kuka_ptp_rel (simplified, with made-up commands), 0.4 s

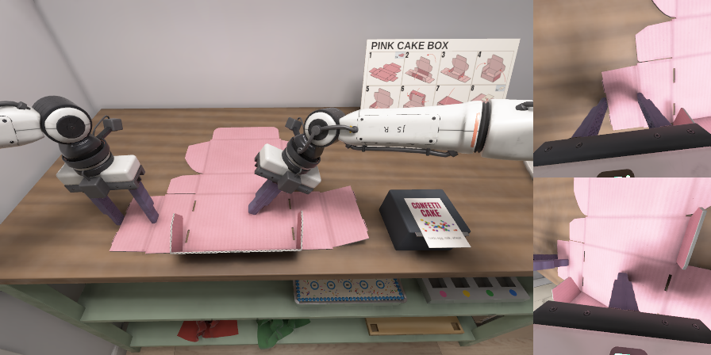R joints 91 21 -110 82 -64 47 -134, 502 29 877, -1 51 -86, 3 -86 -51, 0. L joints 102 53 -119 96 98 -69 41, 476 300 875, 0 -5 -100, 3 -100 5, 70. Torso joints 371. Base. Head 0 46. Camera 149 0 1342, 70 0 -72, 0 -100 0

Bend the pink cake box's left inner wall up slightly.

R: PTP_REL {A1 0.11, A2 0.15, A3 0.01, A4 0.22, A5 -0.01, A6 -0.01, A7 0.06}
R: GRIP(0.4)
L: PTP_REL {A1 2.11, A2 -0.88, A3 -1.51, A4 0.63, A5 1.20, A6 0.12, A7 0.84}
L: GRIP(69.9)
